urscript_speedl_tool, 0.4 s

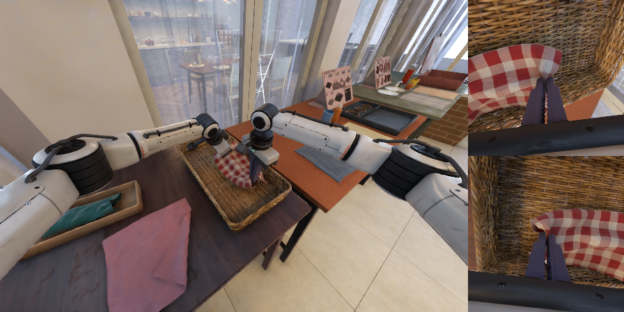R 75 447 407, -3 100 8, -56 -9 82, 4. L -40 452 565, 18 83 53, -59 -34 73, 5. Base. Head 0 40. Camera 536, 0 64 77, 100 0 0

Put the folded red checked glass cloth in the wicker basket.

speedl(in_tool([0.003, -0.013, 0.107, 0.00, 0.00, 0.00]), a=5) # right
rq_move(243) # right
speedl(in_tool([0.048, -0.035, 0.091, 0.00, 0.00, 0.00]), a=5) # left
rq_move(255) # left
set_base([0.000, 0.000, 0.000])
set_head([0.00, 0.00])
